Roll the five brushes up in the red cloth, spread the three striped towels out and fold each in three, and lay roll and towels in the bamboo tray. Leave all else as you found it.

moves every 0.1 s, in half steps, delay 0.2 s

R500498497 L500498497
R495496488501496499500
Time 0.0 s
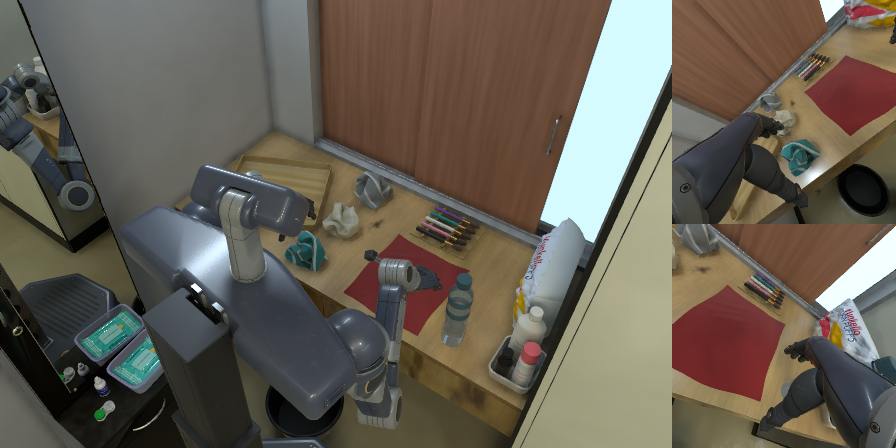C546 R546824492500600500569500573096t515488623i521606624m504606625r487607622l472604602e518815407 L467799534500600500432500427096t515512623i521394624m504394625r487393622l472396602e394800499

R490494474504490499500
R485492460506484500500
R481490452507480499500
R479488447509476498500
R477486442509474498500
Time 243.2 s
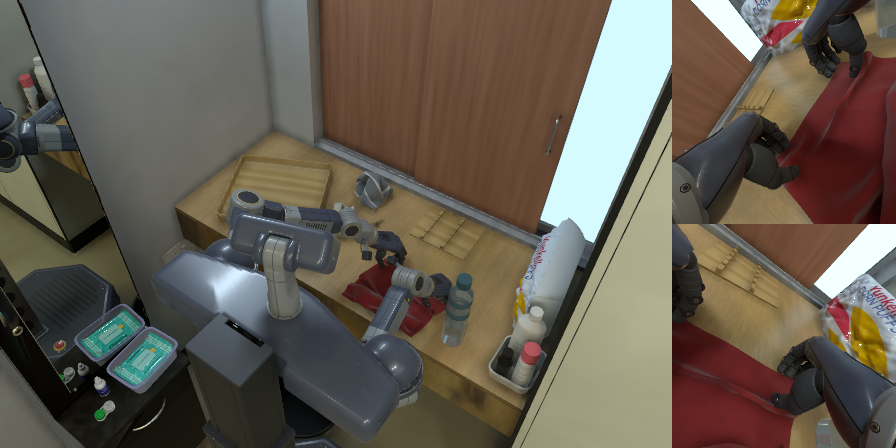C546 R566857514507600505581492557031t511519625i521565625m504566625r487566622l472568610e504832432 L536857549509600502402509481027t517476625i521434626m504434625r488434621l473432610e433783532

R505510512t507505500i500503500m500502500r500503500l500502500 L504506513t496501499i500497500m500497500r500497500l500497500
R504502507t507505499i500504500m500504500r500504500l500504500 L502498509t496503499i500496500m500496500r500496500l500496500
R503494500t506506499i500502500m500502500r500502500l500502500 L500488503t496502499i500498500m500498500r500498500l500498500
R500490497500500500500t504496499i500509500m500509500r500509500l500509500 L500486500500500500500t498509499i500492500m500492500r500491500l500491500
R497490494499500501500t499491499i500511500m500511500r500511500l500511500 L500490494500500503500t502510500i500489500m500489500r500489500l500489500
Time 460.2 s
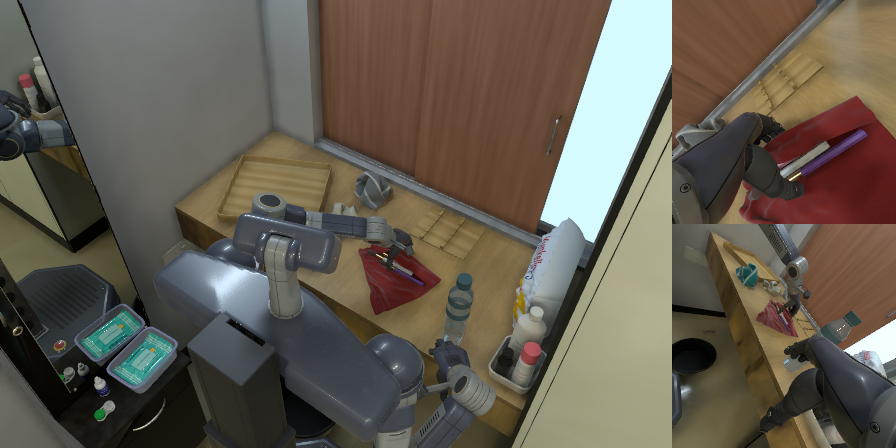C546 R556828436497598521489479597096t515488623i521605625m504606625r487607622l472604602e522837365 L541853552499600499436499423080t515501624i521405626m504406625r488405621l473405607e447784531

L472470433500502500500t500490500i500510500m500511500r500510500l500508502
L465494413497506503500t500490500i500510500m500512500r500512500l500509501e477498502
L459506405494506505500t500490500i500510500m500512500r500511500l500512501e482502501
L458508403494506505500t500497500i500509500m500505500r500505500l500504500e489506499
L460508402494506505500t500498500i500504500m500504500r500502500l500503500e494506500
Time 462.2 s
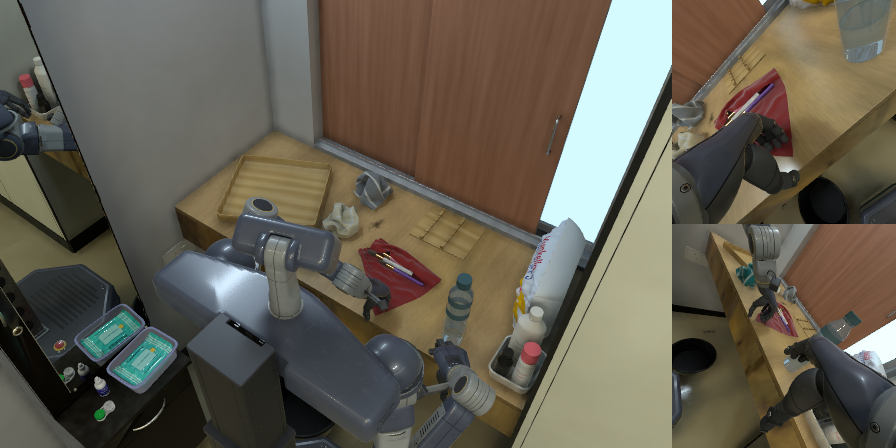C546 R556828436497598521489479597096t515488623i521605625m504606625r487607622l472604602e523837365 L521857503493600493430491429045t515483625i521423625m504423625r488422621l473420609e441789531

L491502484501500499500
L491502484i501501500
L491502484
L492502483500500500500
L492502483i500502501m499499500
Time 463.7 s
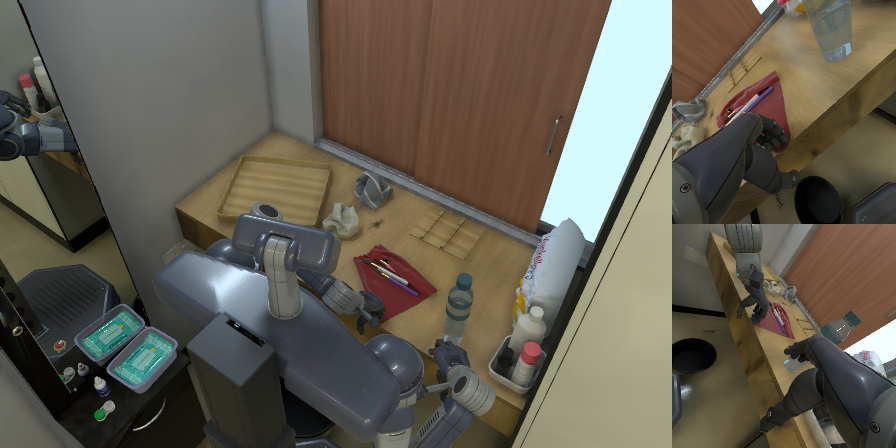C546 R556828436497598521489479597096t515488623i521605625m504606625r487607622l472604602e523837365 L517858492497600496429495429045t515483625i521423625m504423625r488422621l473420609e444792530

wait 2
Li500501500m500499500
hold
Lm499499500
Le485530489
Le467566476
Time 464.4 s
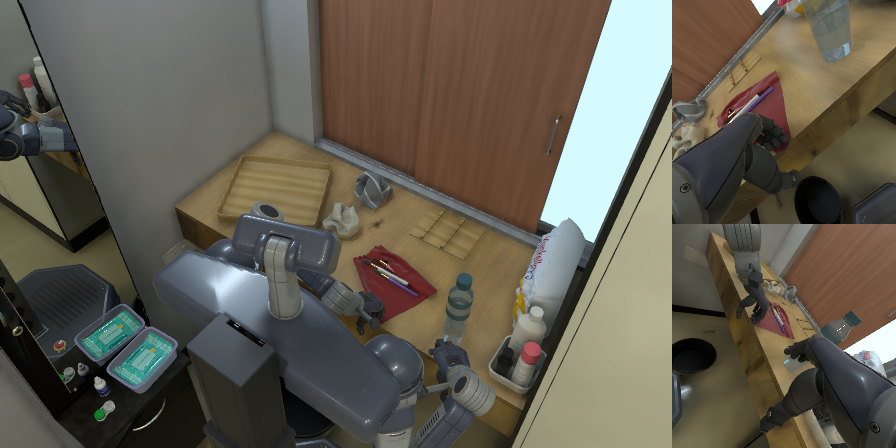C546 R556828436497598521489479597096t515488623i521605625m504606625r487607622l472604602e523837365 L517858492497600496429495429045t515483625i521423625m504423625r488422621l473420609e444793530

Li501501500e462580464
Le465578459
Lm501500500e468576450
Le473572446
Lm501501500e476568441
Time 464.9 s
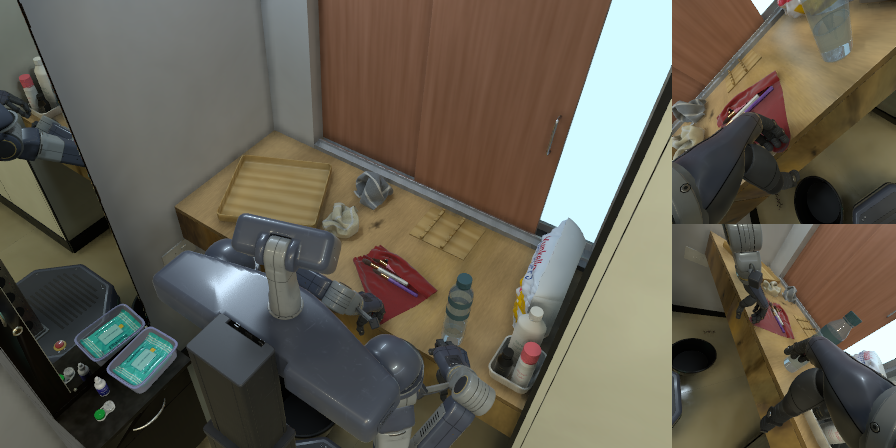C546 R556828436497598521489479597096t515488623i521605625m504606625r487607622l472604602e523837365 L516858492497600496429495429045t515483625i521424625m503423625r488422621l473420609e435812520

Le479566435
Li500500499e484562431
Li500499500e488558427
Le491552425
L500500500e495546420
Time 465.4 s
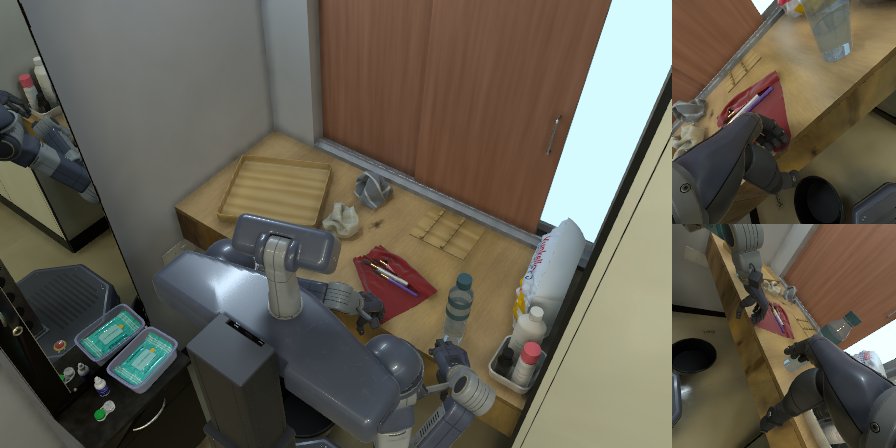C546 R556828436497598521489479597096t515488623i521605625m504606625r487607622l472604602e523837365 L516858492497600496429495429045t515483625i521424625m504423625r488422621l473420609e429829503

Lm499499501e498542418
Le503536417
Lm500499500e506530417
Le508524420
L497500500e511518428
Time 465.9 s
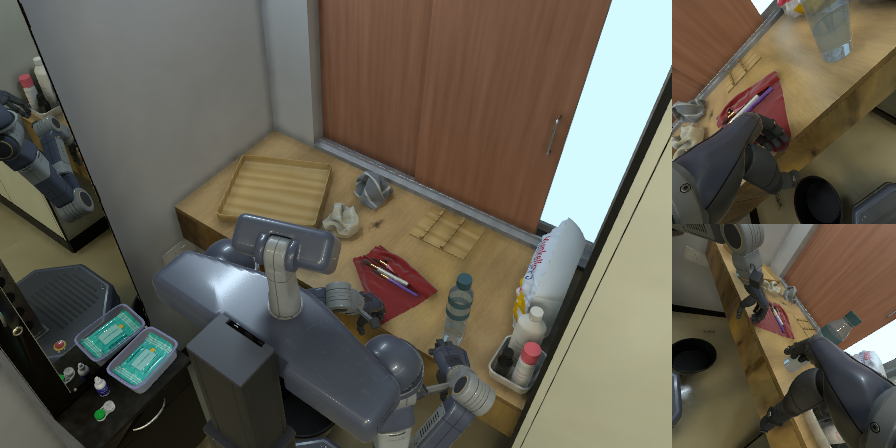C546 R556828436497598521489479597096t515488623i521605625m504606625r487607622l472604602e522837365 L517858492497600496429495429045t515483625i521423625m504423625r488422621l473420609e429840480

L497496500e509510462
L500490503e507500505
L501484504
L501482504
L504488510
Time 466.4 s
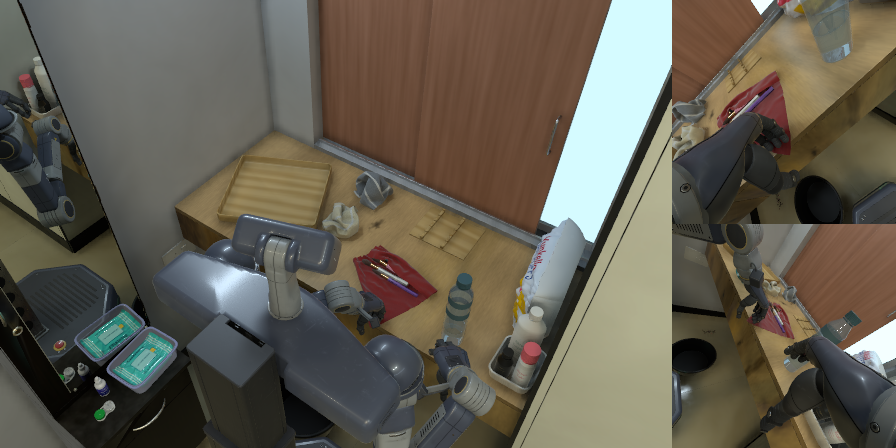C546 R556828436497598521489479597096t515488623i521605625m504606625r487607622l472604602e523837365 L517857492496600496429494429046t515483625i521423625m504423625r488422621l473420609e432842474

L508494517
L509498522
L510500523
L506504516501500499500
L501510504
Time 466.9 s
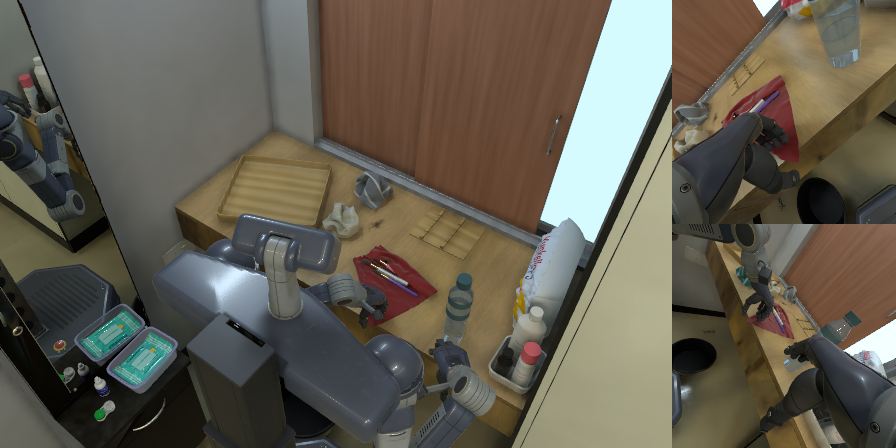C546 R556828436497598521489479597096t515488623i521605625m504606625r487607622l472604602e523837365 L519855497496600496429494429046t515483625i521423625m504423625r488422621l473420609e434840482

L499514499501500499500
L497514500503500497500
L494512497504500496500
L493508490506500495500
L492506485507500493500
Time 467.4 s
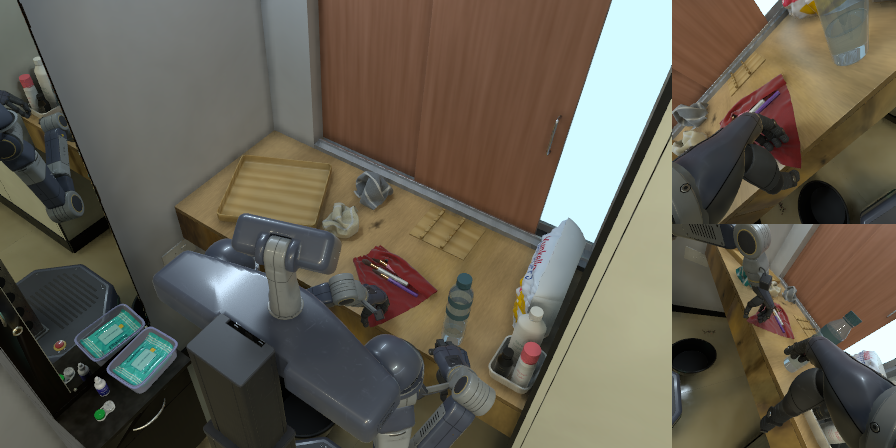C546 R556828436497598521489479597096t515488623i521605625m504606625r487607622l472604602e523837365 L519858498498600498429497429046t515483625i521423625m504423625r488422621l473420609e432842475

L494504484509500492500i500501500m500501500e507508350
L498500486508500490500e521496335
L496500487508500490500e518482359
L492504488509500492500e502476395
L489504488510500493500
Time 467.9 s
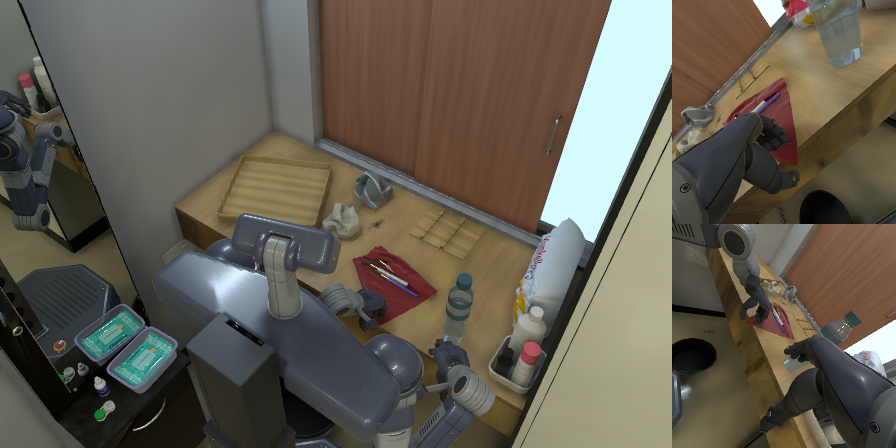C546 R556828436497598521489479597096t515488623i521605625m504606625r487607622l472604602e523837365 L519858495506600504430507429045t515483625i521423625m504423625r488422621l473420609e433842441

L491504490510502491500
L491504490512504486500
L491506490513504485500
L493506490515506484500
L493506493515506484500
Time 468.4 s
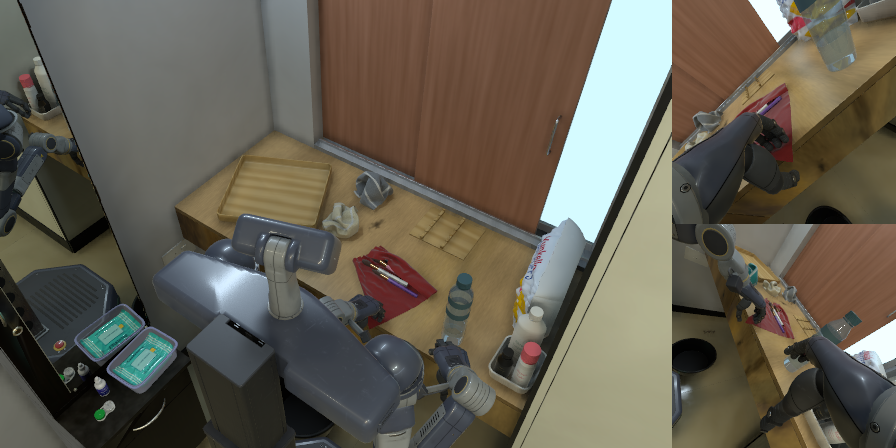C546 R556828436497598521489479597096t515488623i521605625m504606625r487607622l472604602e523837365 L517860493516598514430521432045t515483625i521423625m504423625r488422621l473420609e428834423

L492506491515506484500
L495506494515506484500
L496508498515506481500
L496508501517506480500
L496508501518506478500
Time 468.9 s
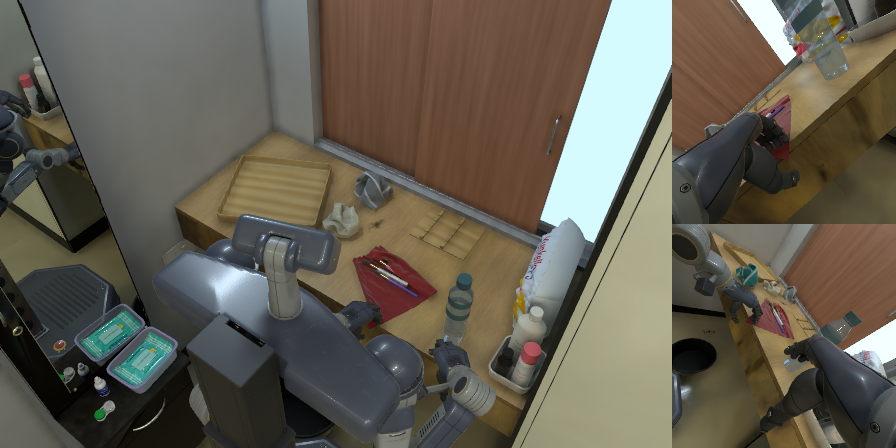C546 R556828436497598521489479597096t515488623i521605625m504606625r487607622l472604602e523837365 L516861491532591527431542441045t515483625i521423625m504424625r488422621l473420609e418828417

L499508501517506477500
L499508501515506478500
L497508503517506480500
L496508501517506480500
L497506500512506484500
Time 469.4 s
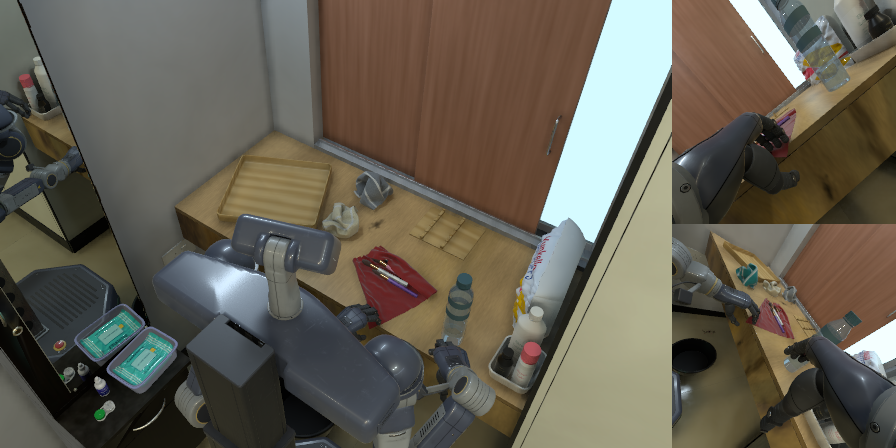C546 R556828436497598521489479597096t515488623i521605625m504606625r487607622l472604602e523837365 L517863492549579537437562452045t515483625i521423625m504424625r488422621l473420609e413826417

hold
hold
hold
hold
hold
L499500501
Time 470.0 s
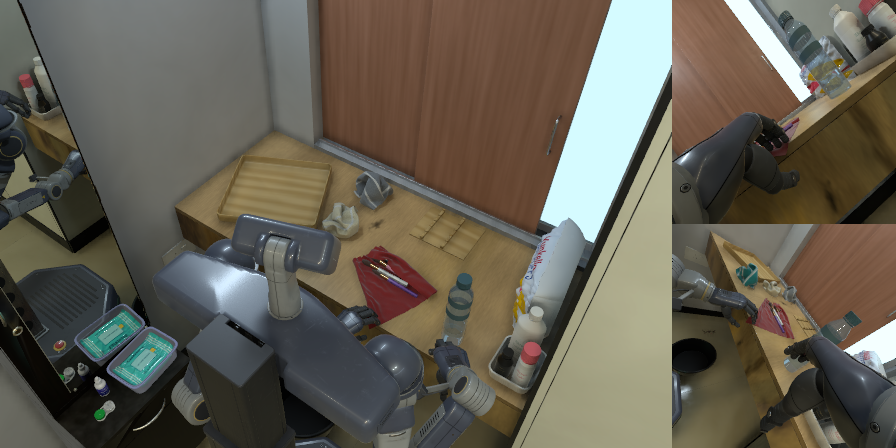C546 R556828436497598521489479597096t515488623i521605625m504606625r487607622l472604602e523837365 L517864492559569541443572460045t515483625i521423625m504424625r488422621l473420609e411827419

hold
L499500501
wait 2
L499504499508498490500
L499506499514496482500
L500508500515494478500
L501508501515496478500t500499500r500504500l500503500
L501502501509498486500t500494499i500503500m500501500r500506500l500506500
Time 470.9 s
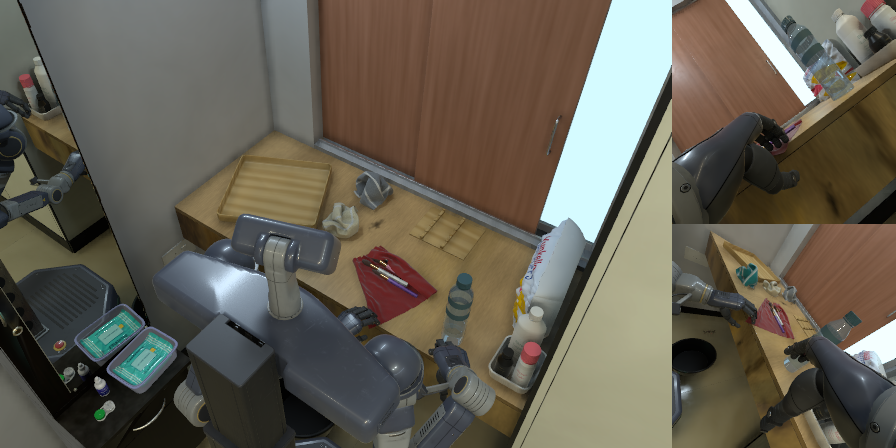C546 R556828436497598521489479597096t515488623i521605625m504606625r487607622l472604602e523837365 L517865493564561547450579464045t515483625i521423625m504424625r488422621l473420609e415827417

L499496501t500496500m500503500r500503500l500502500
L499494501t500496500i500505500m500505500r500503500l500503500
L500494500t500498500i500501500m500501500r500503500l500503500
L500494500t500491498i500505499m500502499r500505500l500505500
L500494500t500496500i500505500m500504500r500505500l500504500
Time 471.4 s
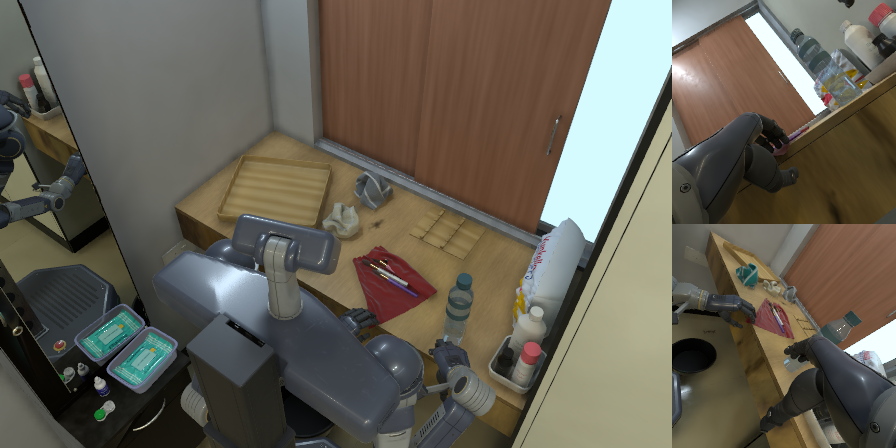C546 R556828436497598521489479597096t515488623i521605625m504606625r487607622l472604602e523837365 L517864493568553551458585468037t515479624i521427625m504427625r488427621l472425609e417828417

L500494500t500497500r500504500l500504500
L500494500t500499501i500503501r500505500l500505500
L500494500t500498500i500504500m500504500
L500494500t500497500i500505500m500504500r500505500l500505500
L499492501t500496500i500506500m500504500l500504500
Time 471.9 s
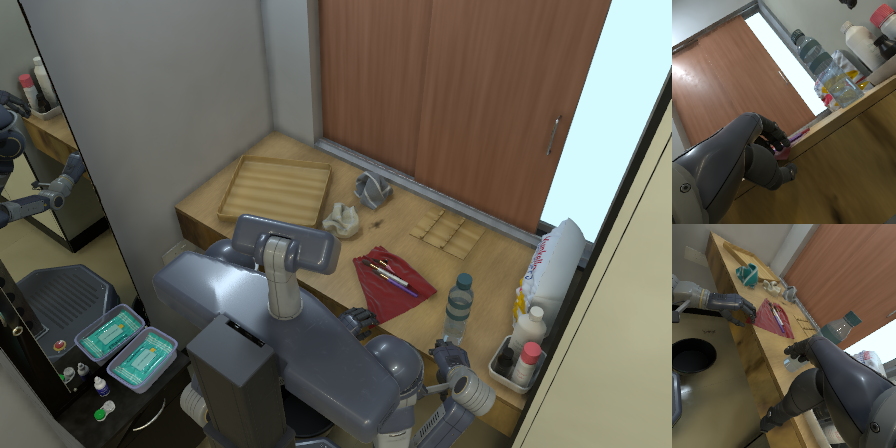C546 R556828436497598521489479597096t515488623i521605625m504606625r487607622l472604602e523837365 L518863493568553551458585468027t515474624i521432625m504431625r488434621l472431609e416828417

L499494501i500505500m500504500r500505500l500505500
L500494500t500497500i500505500m500504500l500504500
L500494500t500497500i500506500m500504500r500505500l500506500
L499494501t500496500i500506500m500504500r500505500l500506500
L499494501i500506499m500504500r500505500l500506500
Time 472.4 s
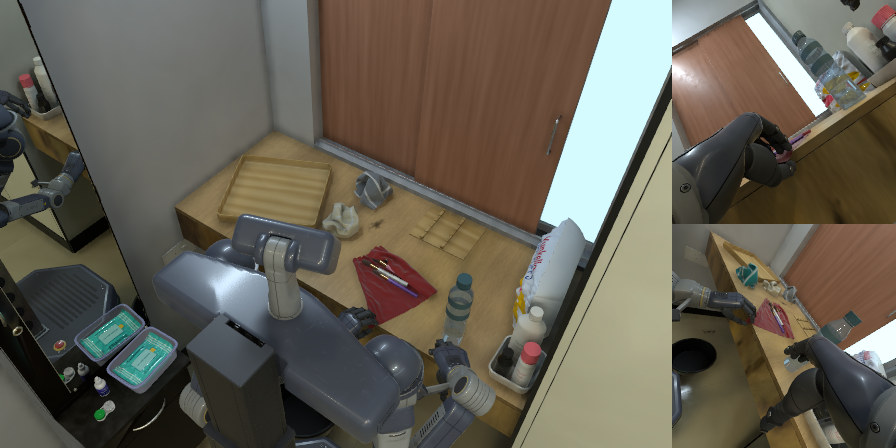C546 R556828436497598521489479597096t515488623i521605625m504606625r487607622l472604602e523837365 L518861493568553551458585468015t515469624i521441626m504438625r488441622l472439610e416827417

Lt499496500i500506499m500504500r500505500l501506500
L500498500t499496500i500505500m500505500r500505500l501506500
Lt500496500i500504500m500505500r500505500l501506500
Lt500496500i500505499m500505500r500505500
Lt500495500m500505500
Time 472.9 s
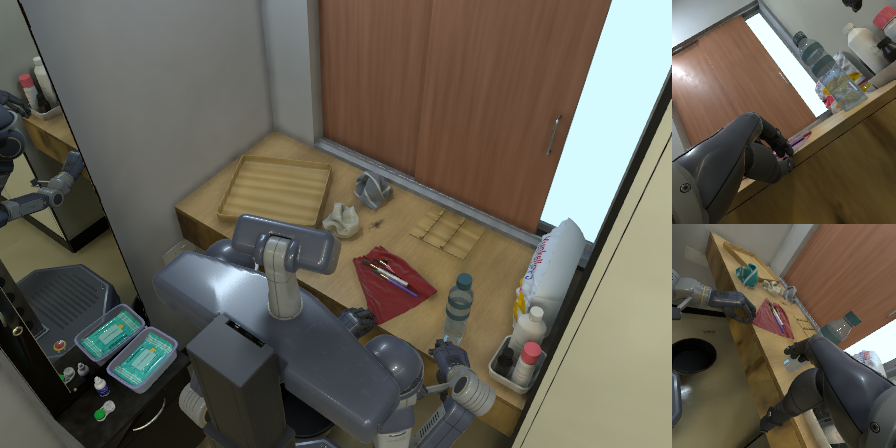C546 R556828436497598521489479597096t515488623i521605625m504606625r487607622l472604602e523837365 L518860493568553551458585468002t515463624i521449626m504444625r488449622l472448610e416827417

Lt500495500m500505500
Lt500493500m500505500
Lt501493498i499505498m500501499
Lt502485495i498509497m500504498
Lt503477490i498514494m500506496
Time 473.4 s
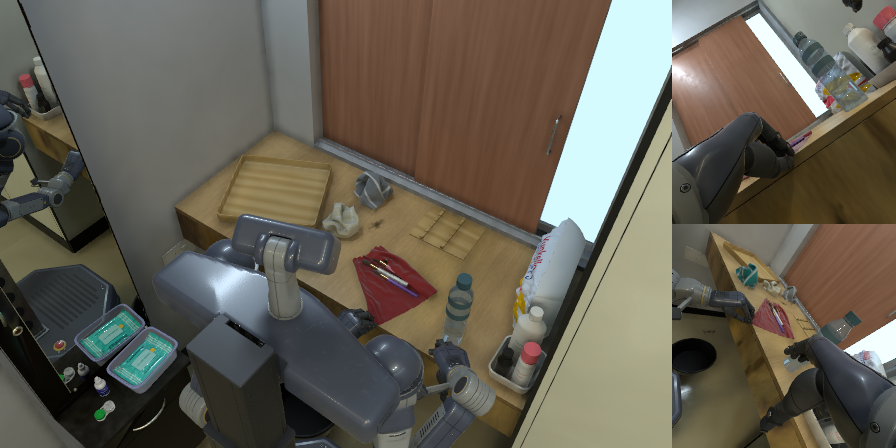C546 R556828436497598521489479597096t515488623i521605625m504606625r487607622l472604602e523837365 L518860494568553551458585468000t514462626i522450626m504450626r488452622l473452610e416827417

Lt503475489i498515493m500507496
hold
hold
Lt504477491i499513495m501505498
Lt503482494i500509496m501503499
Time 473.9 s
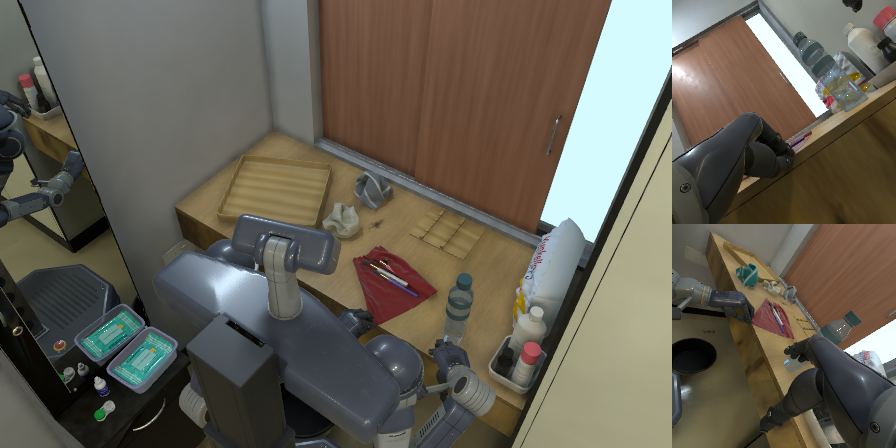C546 R556828436497598521489479597096t515488623i521605625m504606625r487607622l472604602e523837365 L518860494568553551458585468000t513460625i520452625m503451625r488453622l473452610e416827417

Lt502488497i499506498m501502500
Lt501490497
Lt502489496
Lt503488496i499509497
L499494501t503487495m500503498
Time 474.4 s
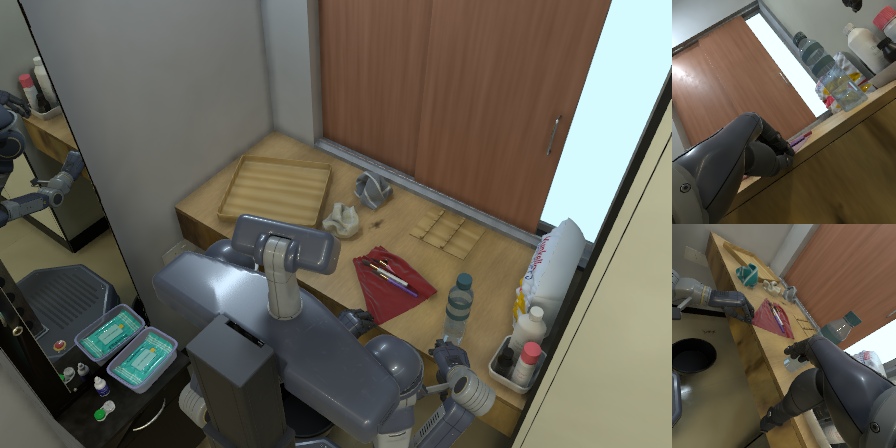C546 R556828436497598521489479597096t515488623i521605625m504606625r487607622l472604602e523837365 L518860493568553551458585468000t513459625i521450625m504450626r488453622l473452610e416827416

L500486500t503485495i499509496
L501484501t503484494i498510496m500504498
L501482501t503483494
L503482503498500504500t503482494i498511496
L503484506494500508500t504481493i499512495m501505498
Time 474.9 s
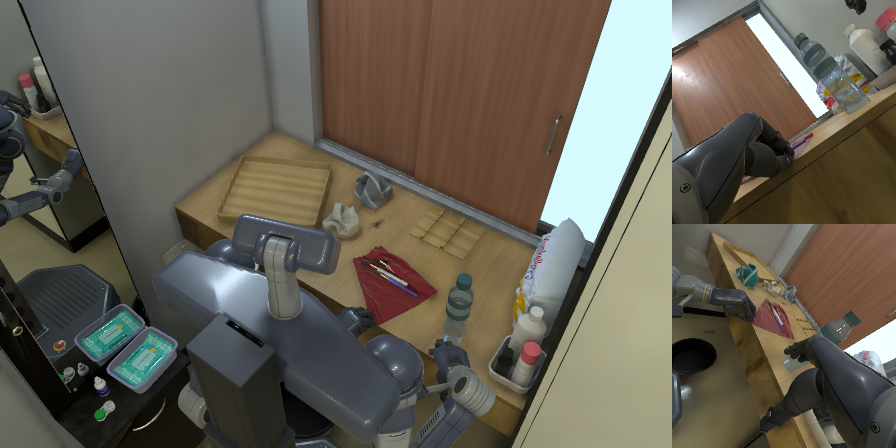C546 R556828436497598521489479597096t515488623i521605625m504606625r487607622l472604602e523837365 L518857494568553551458585468000t513459625i521451625m504451625r488453622l473452610e415827416

L503484506492500510500t504480492
L504482504492500510500t504479491i498513495m501505497
L503482506492500510500t503477491m500505497
L503484506494500508500t504477490i496511495
Lm500506497
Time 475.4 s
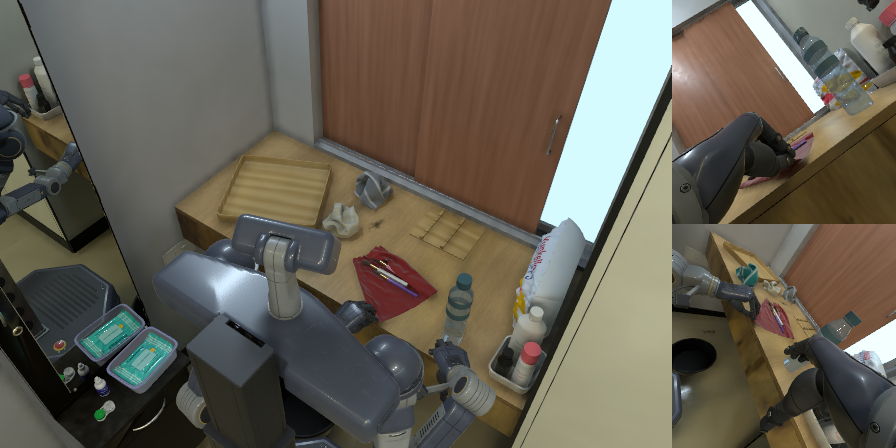C546 R556828436497598521489479597096t515488623i521605625m504606625r487607622l472604602e523837365 L519853495562562547450578463000t514458625i523453625m505450625r488453622l473452610e414827417

L500496500499500501500
hold
hold
L504480504497498503500
L511460509494498508500
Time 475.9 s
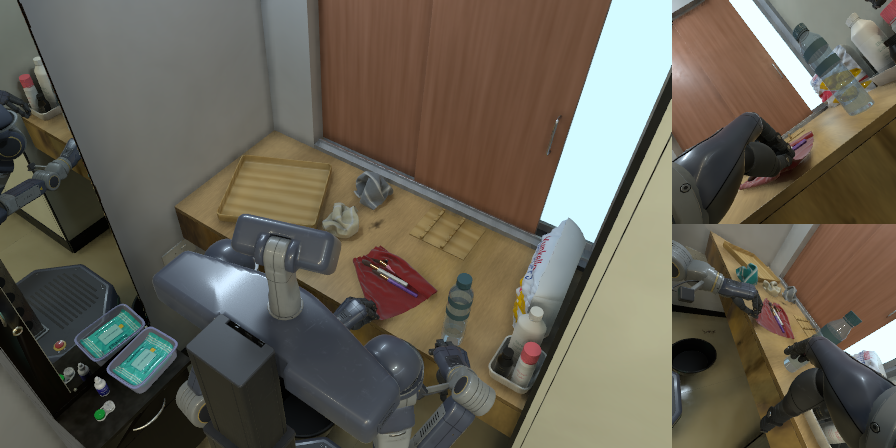C546 R556828436497598521489479597096t515488623i521605625m504606625r487607622l472604602e523837365 L520852495561564546448576461000t513458624i522453625m504450625r488453622l473452610e414827417

L514452512491498511500
L515454511491500511500
L518456514491500511500
L519458518492498510500
L520462519492498510500
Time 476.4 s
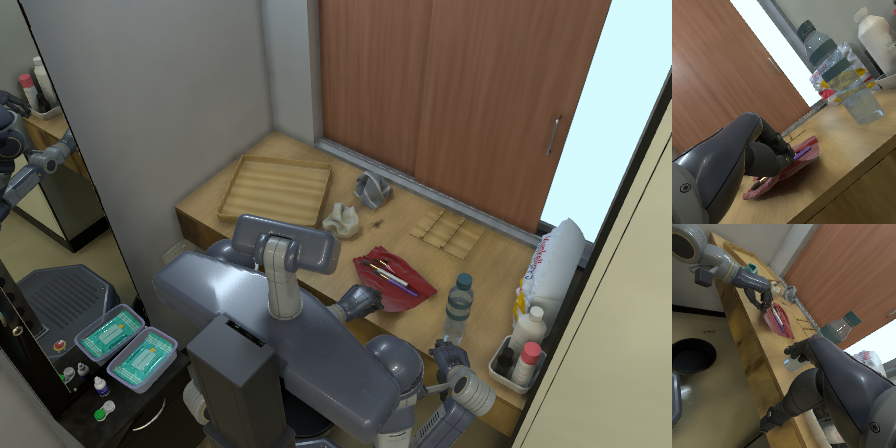C546 R556828436497598521489479597096t515488623i521605625m504606625r487607622l472604602e523837365 L523842498555572542443569456000t513458624i522453625m504450625r488453622l473452610e416830420

L522464521491498511500
L523466522491500511500
L524470524492500510500
L526474525491500511500
L527478527491498511500
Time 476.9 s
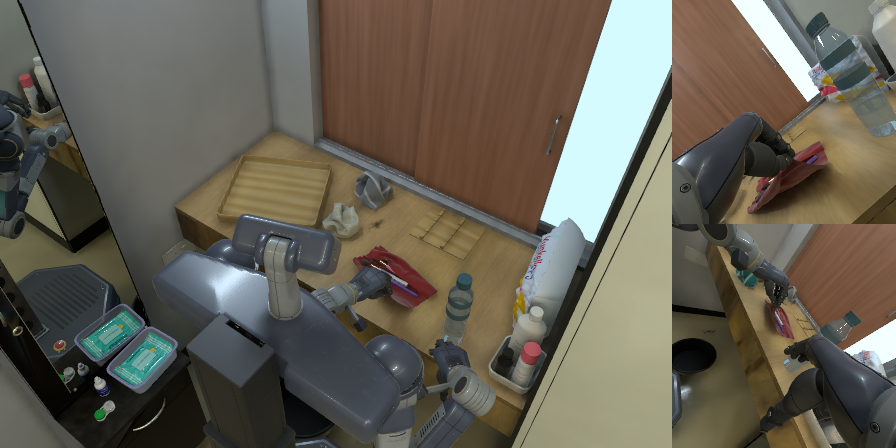C546 R556828436497598521489479597096t515488623i521605625m504606625r487607622l472604602e523837365 L530832504547581536437559450000t513458624i522452625m504450625r488453622l473452610e427839434

L527480530491498511500
L527482530492498512500
L528482531492498512500
L531482531492500510500
L532486533491500508500
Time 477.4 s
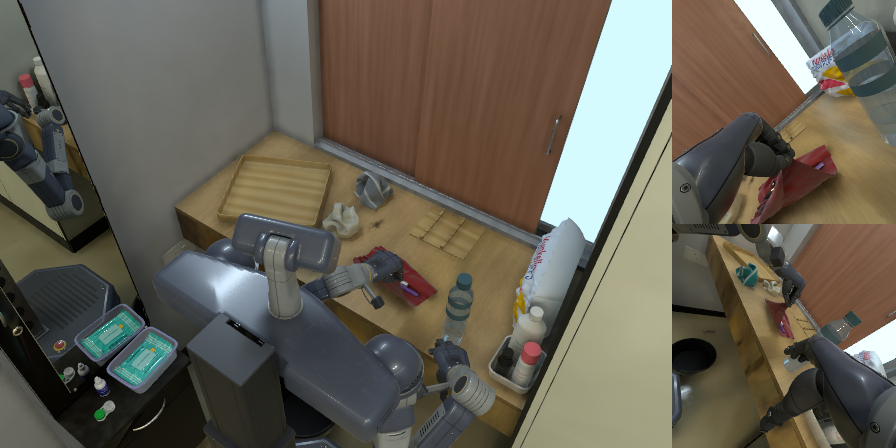C546 R556828436497598521489479597096t515488623i521605625m504606625r487607622l472604602e523837365 L538827513535589530432546444000t513458624i522452625m504450626r488453622l473452610e438839484

L532490533491498511500
L532492533491498511500
L532494536492500510500
L532496536492500510500
L528498531491498508500
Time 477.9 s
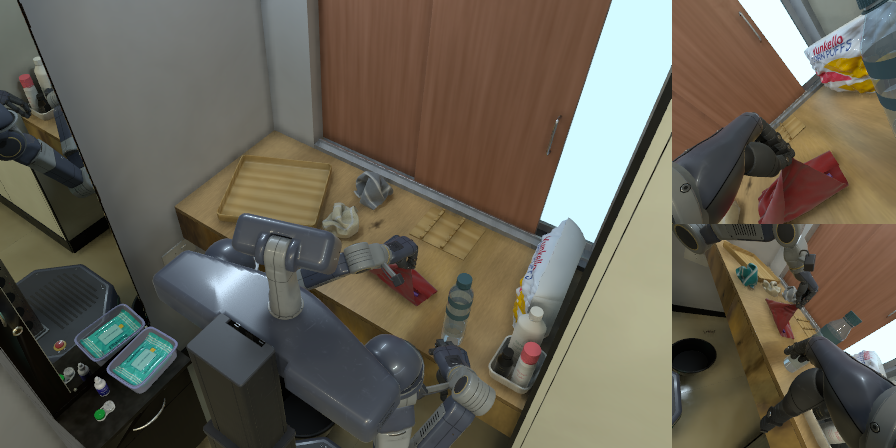C546 R556828436497598521489479597096t515488623i521605625m504606625r487607622l472604602e522837365 L547825522526594522428534440000t513457624i522452625m504450626r488453622l473452610e450829501

L516498518496498504500
hold
hold
hold
hold
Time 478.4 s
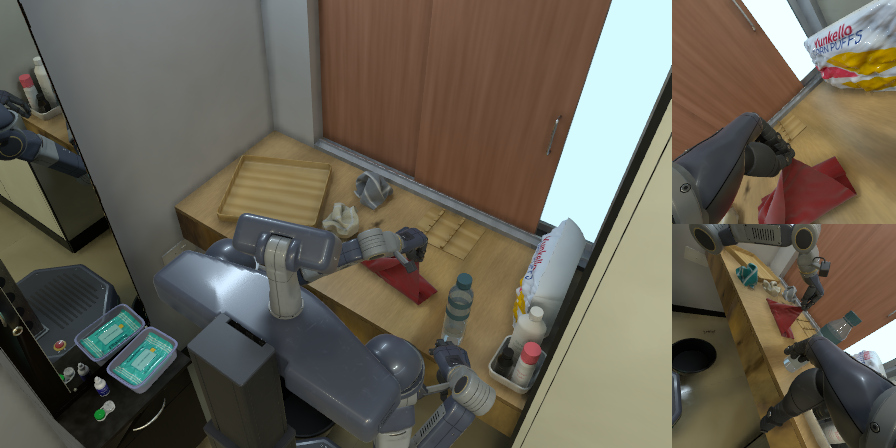C546 R556828436497598521489479597096t515488623i521605625m504606625r487607622l472604602e522837365 L551824526522596519427529438000t513457624i522452625m504450626r488453622l473452610e455825505

L499500501
hold
hold
hold
hold
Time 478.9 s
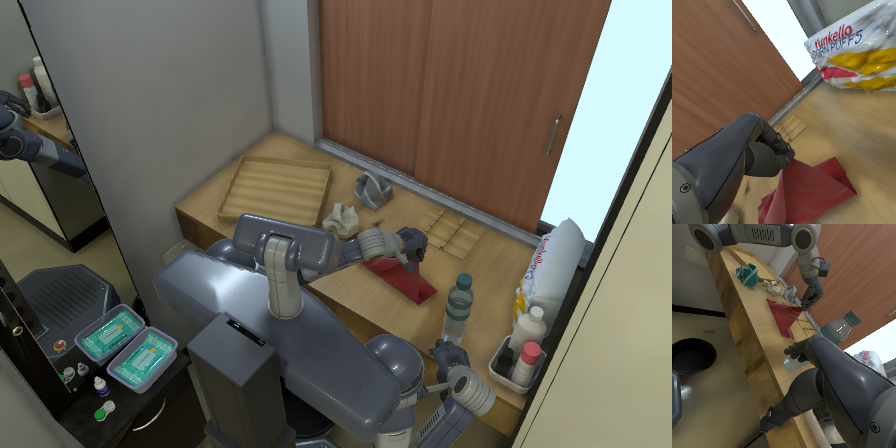C546 R556828436497598521489479597096t515488623i521605625m504606625r487607622l472604602e522837365 L551824526522596519427529438000t513457624i522452625m504450626r488453622l473452610e454825505

hold
hold
hold
hold
hold
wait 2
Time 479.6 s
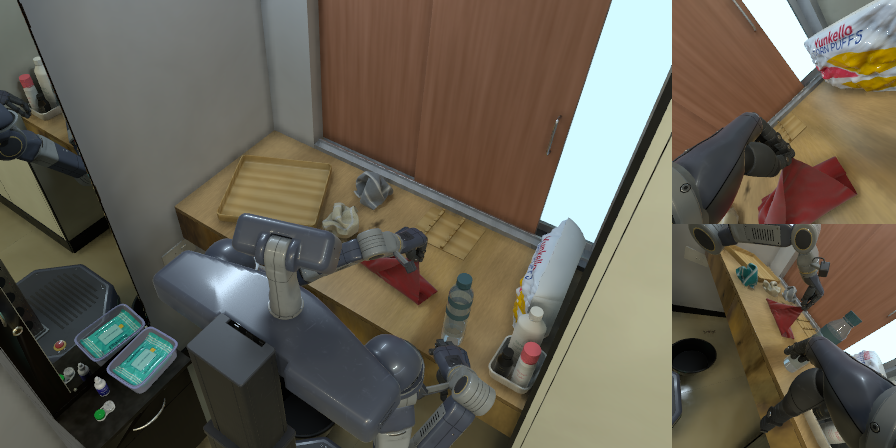C546 R556828436497598521489479597096t515488623i521605625m504606625r487607622l472604602e522837365 L551825526522596519427529438000t513457624i522452625m504450626r488453622l473452610e454825505

L499498499
hold
hold
hold
hold
hold
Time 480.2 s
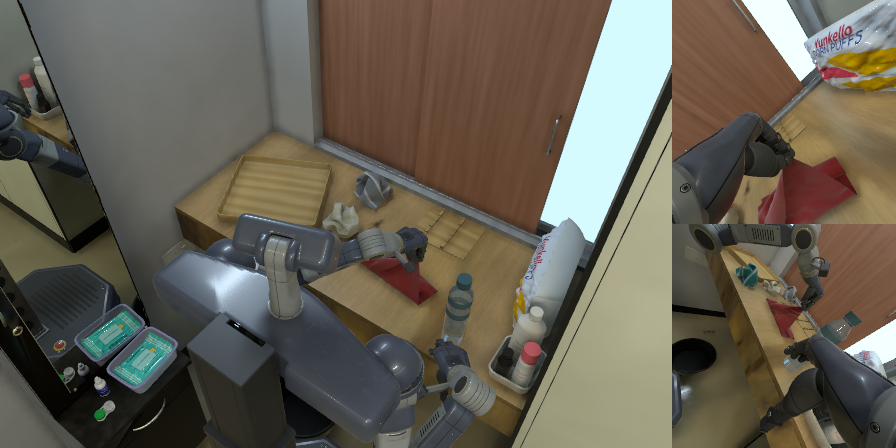C546 R556828436497598521489479597096t515488623i521605625m504606625r487607622l472604602e522837365 L552824526522596519427529438000t513457624i522452625m504450626r488453622l473452610e454825505

hold
hold
hold
hold
hold
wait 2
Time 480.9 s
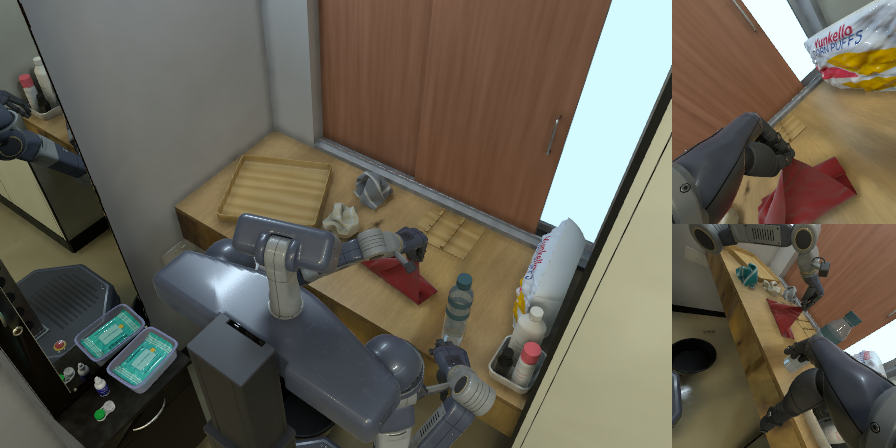C546 R556828436497598521489479597096t515488623i521605625m504606625r487607622l472604602e522837365 L552824526522596519427529438000t513457624i522452625m504450626r488453622l473452610e454825505

hold
hold
hold
hold
hold
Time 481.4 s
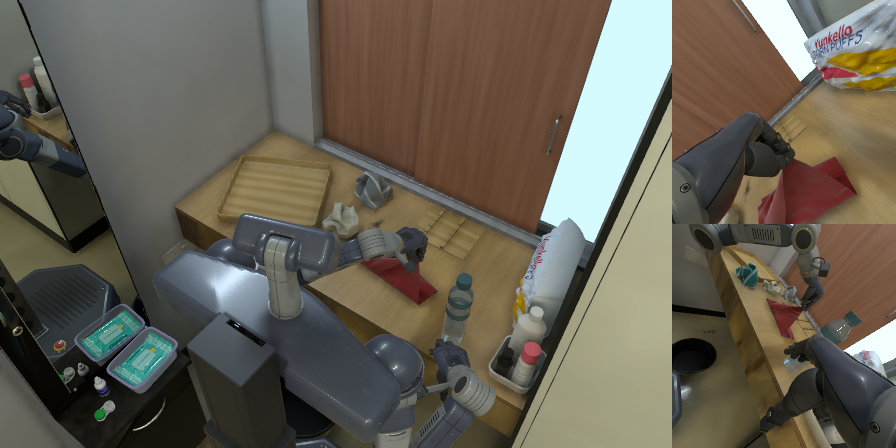C546 R556828436497598521489479597096t515488623i521605625m504606625r487607622l472604602e522837365 L552824526522596519427529438000t513457624i522452625m504450626r488453622l473452610e454825505

hold
hold
hold
hold
hold
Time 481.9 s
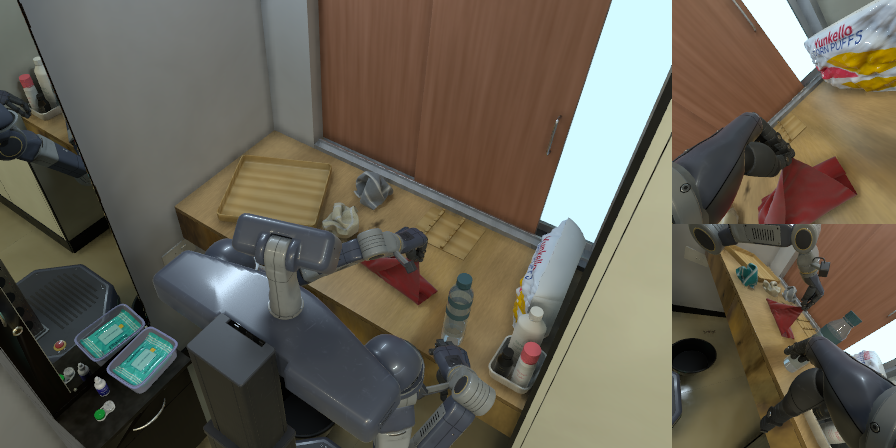C546 R556828436497598521489479597096t515488623i521605625m504606625r487607622l472604602e522837365 L552824526522596519427529438000t513457624i522452625m504450626r488453622l473452610e454825505

hold
hold
hold
L512502513496500504500
L527506530492500510500
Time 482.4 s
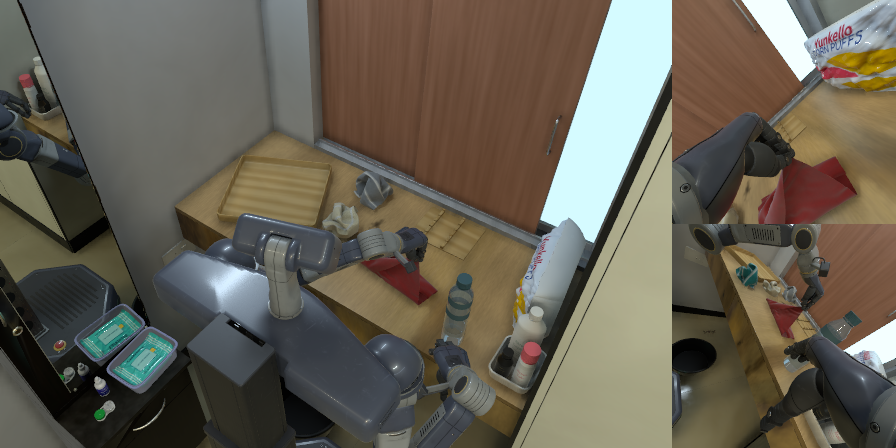C546 R556828436497598521489479597096t515488623i521605625m504606625r487607622l472604602e522837365 L552824526522596519427529438000t513457624i522452625m504450626r488453622l473452610e454825505

L534506534491498511500e533462527
L532508533491498511500
L528510531492498510500
L527512530491498508500
L526514528491498508500
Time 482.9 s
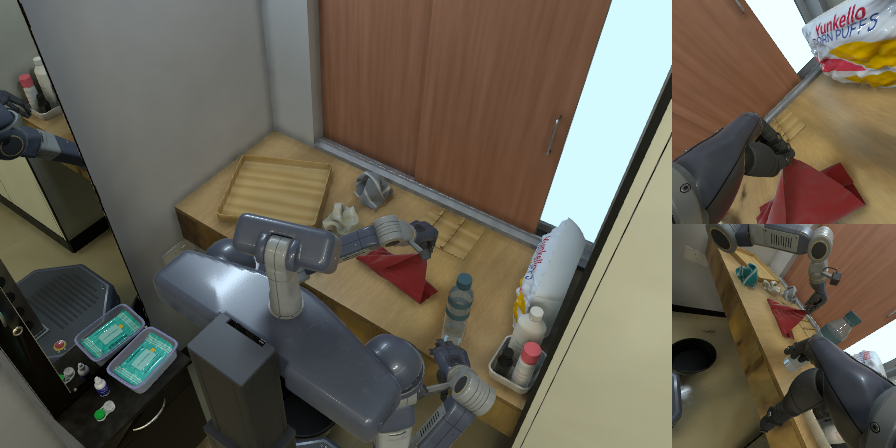C546 R556828436497598521489479597096t515488623i521605625m504606625r487607622l472604602e522837365 L560827535512599511426516435000t513457624i522452625m504450626r488453622l473452610e463816510

L524518530492498510500
L521522529492498510500
L520524528491500508500
L519526526491500508500
L517528525492498510500
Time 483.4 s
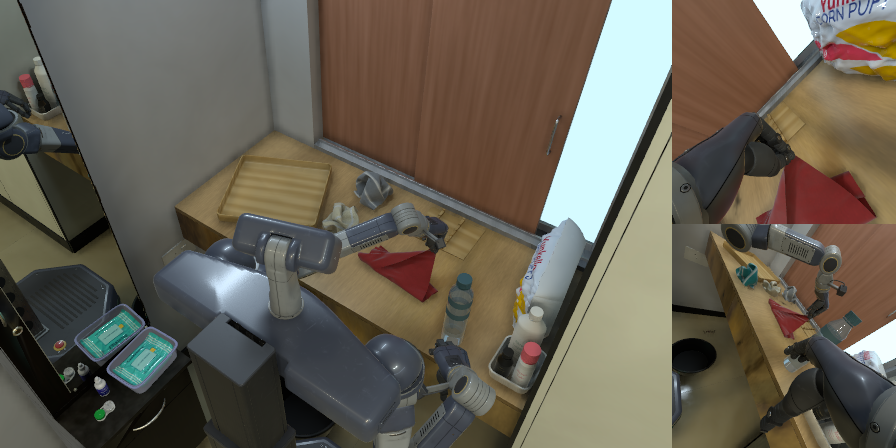C546 R556828436497598521489479597096t515488623i521605625m504606625r487607622l472604602e522837365 L567833542503600502425503433000t513454623i521456623m504449626r488453622l473452610e472808511

L516532521492498510500
L513534520492498510500
L510534518494498505500
L509536513t505483493
L508540512
